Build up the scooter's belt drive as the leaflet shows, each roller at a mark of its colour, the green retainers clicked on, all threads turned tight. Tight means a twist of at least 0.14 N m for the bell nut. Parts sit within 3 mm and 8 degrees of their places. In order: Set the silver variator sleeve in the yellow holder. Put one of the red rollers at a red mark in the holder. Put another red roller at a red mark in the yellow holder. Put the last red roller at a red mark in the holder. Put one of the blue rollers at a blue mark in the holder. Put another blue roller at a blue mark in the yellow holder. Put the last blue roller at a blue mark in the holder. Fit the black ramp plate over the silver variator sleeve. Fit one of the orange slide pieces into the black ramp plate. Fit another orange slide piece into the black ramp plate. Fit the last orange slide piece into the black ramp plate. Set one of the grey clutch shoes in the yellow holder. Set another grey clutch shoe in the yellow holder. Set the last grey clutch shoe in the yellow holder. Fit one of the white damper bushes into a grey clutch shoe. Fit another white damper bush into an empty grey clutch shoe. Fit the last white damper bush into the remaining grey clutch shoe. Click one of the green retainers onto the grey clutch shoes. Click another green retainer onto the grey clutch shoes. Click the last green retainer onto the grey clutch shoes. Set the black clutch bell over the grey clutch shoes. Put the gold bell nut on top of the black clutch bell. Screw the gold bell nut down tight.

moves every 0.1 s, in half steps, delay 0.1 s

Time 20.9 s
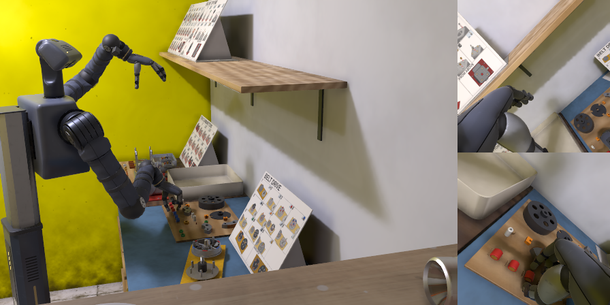C514 R435689748499600500596501528015t515526625i515567626m506544575r490541566l478539559e410653661 L416553761523597510404524487096t515512623i521394624m504394625r487393622l472396602e337552807

Rt500505500i500495500
Ri500494500
Rt500505500i501494500
Rt500505500i501494500
Rt500505500i501494500
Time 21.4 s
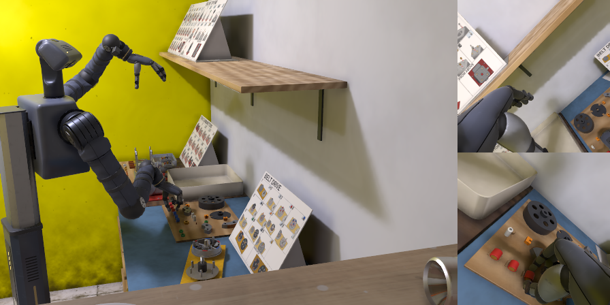C514 R435689748499600500596501528006t515531625i516561626m506544575r490541566l478539559e410653661 L416553761523597510404524487096t515512623i521394624m504394625r487393622l472396602e337552807

Rt499505500i500494500
Rt500503499i500496499m500500499
Rt500507498i501492497m500500497r500500498l501500498
Rt501508497r500500497
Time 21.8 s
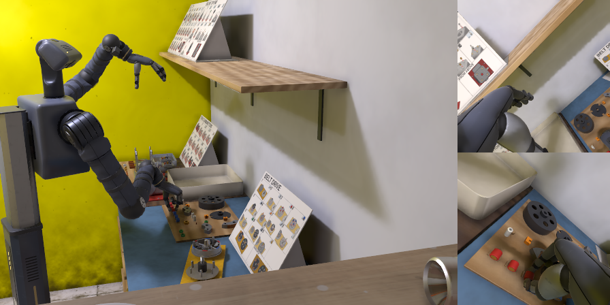C514 R435688748500600500596500528003t515533625i516559626m506544574r490541566l478539559e410652661 L416553761523597510404524487096t515512623i521394624m504394625r487393622l472396602e337552807

Rt501510497i502491497m500500497l501500497
Rm500500497r500500497
Rm500500497r500500497l500500498
Rm500500497l500500498
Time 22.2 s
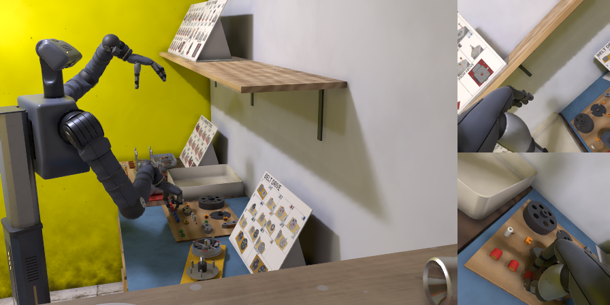C514 R435689748499600500596501528002t515534624i517558626m506544570r490540562l479539556e410653661 L416553761523597510404524487096t515512623i521394624m504394625r487393622l472396602e337552807

R500496500m500500497r500500497l500501498
R500478500
R504458494m500500497r500501498l500501498
R516442474
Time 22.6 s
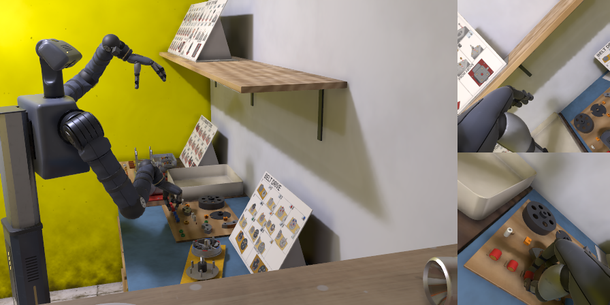C514 R435685748499600500596501528002t515534624i517558626m507544567r490540559l479540554e411652661 L416553761523597510404524487096t515512623i521394624m504394625r487393622l472396602e337552807

R530436450502502500500e532492466
R543454426502504500500m500500499r500501499l500501499e533494440
R551478408500504502500e527498422
R551494400500506502500e519498410
